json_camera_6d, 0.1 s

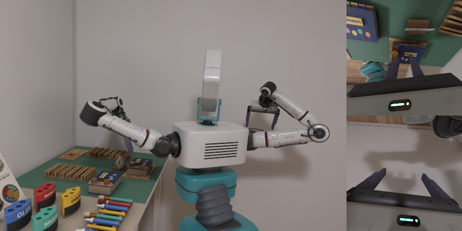R 489 56 1434, 7 72 69, -97 -11 21, 128. L -227 180 1355, 27 94 22, -16 -18 97, 36. Base. Camera 561, 6 -98 -17
{"right": {"position": [0.489, 0.056, 1.434], "rotation": [-0.228, 0.683, -0.693, -0.971, -0.108, 0.213], "gripper": 0.128}, "left": {"position": [-0.227, 0.180, 1.355], "rotation": [-0.948, 0.302, -0.105, -0.165, -0.181, 0.970], "gripper": 0.036}, "base": [0.000, 0.000, 0.000]}

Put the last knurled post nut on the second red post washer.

{"right": {"position": [0.489, 0.056, 1.434], "rotation": [-0.228, 0.683, -0.693, -0.971, -0.108, 0.214], "gripper": 0.128}, "left": {"position": [-0.260, 0.174, 1.374], "rotation": [-0.877, 0.365, -0.314, -0.398, -0.183, 0.899], "gripper": 0.036}, "base": [0.000, 0.000, 0.000]}
